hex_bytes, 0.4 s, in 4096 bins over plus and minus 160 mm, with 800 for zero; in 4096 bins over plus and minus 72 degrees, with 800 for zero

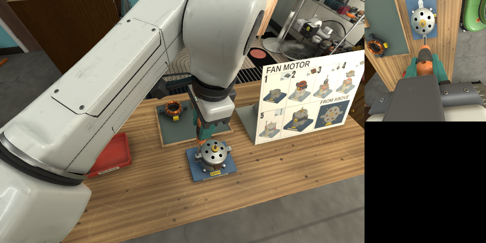R 47 315 198, -2 100 0, 30 0 -96, 31. Base. Head -12 56. Camera 578, 0 83 56, 100 0 0

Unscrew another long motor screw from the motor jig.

80B8267FF7E87FB28CFF0800800800800800
